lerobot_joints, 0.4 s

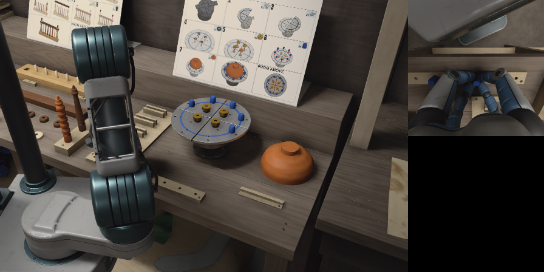R joints 8 -116 15 119 0 46 -4, 119 292 31, 0 0 -100, -38 92 0, 15, tips 0 -15 159, 17 0 158, 0 19 158, -18 0 158. Torso joints 572. Base. Camera 424 -576 786, -6 80 -60, 100 8 0
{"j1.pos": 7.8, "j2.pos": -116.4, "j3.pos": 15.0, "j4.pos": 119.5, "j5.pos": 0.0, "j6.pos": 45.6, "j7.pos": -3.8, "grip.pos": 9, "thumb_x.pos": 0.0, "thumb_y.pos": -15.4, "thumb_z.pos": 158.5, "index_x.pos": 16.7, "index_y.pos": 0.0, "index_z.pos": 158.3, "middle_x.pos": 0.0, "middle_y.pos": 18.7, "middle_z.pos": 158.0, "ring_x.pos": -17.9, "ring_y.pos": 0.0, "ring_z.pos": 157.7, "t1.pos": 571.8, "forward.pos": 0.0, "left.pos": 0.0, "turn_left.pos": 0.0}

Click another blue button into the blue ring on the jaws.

{"j1.pos": 7.8, "j2.pos": -116.4, "j3.pos": 15.2, "j4.pos": 119.5, "j5.pos": -0.1, "j6.pos": 45.4, "j7.pos": -3.8, "grip.pos": 0, "thumb_x.pos": 0.0, "thumb_y.pos": 0.6, "thumb_z.pos": 149.4, "index_x.pos": -5.1, "index_y.pos": 0.0, "index_z.pos": 144.9, "middle_x.pos": 0.0, "middle_y.pos": -3.7, "middle_z.pos": 145.2, "ring_x.pos": 3.7, "ring_y.pos": 0.0, "ring_z.pos": 145.2, "t1.pos": 571.7, "forward.pos": 0.2, "left.pos": 0.0, "turn_left.pos": 0.0}
